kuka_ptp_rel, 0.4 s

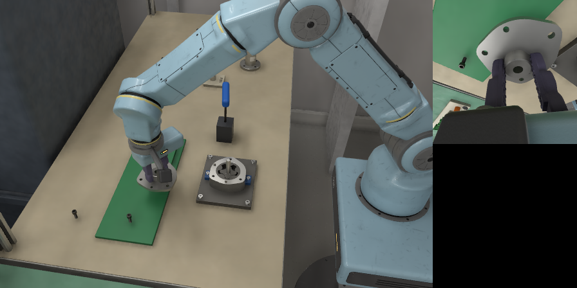R joints -15 38 -4 92 -12 58 34, 601 123 81, 0 0 -100, -64 -77 -1, 27. Torso joints 505. Camera 364 688 727, 12 -72 -68, -99 -17 0

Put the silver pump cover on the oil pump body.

PTP_REL {A1 2.23, A2 -12.30, A3 0.94, A4 16.97, A5 0.58, A6 -5.77, A7 -3.78}
GRIP(0.4)
